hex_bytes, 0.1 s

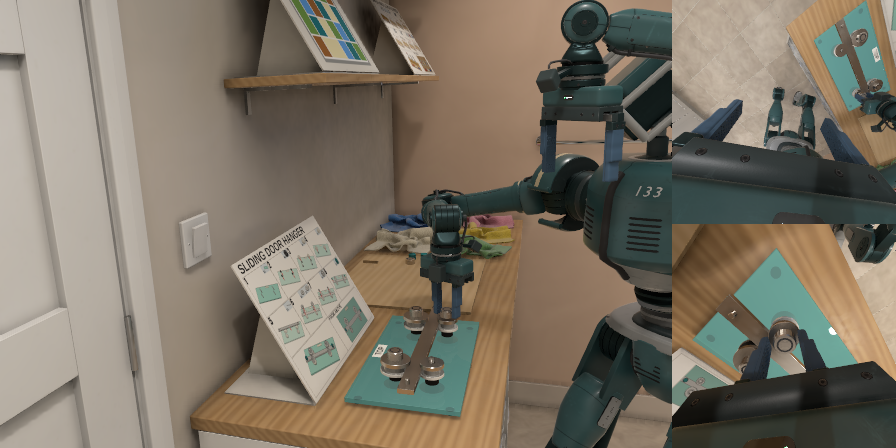R 223 492 1208, 0 100 -1, 70 -1 -71, 38. L 360 136 869, 0 100 0, -40 0 92, 110. Base. Camera 570, -1 23 97, 100 5 0

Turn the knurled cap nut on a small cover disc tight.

80080180080A80355CA72800800800800800800000800800800
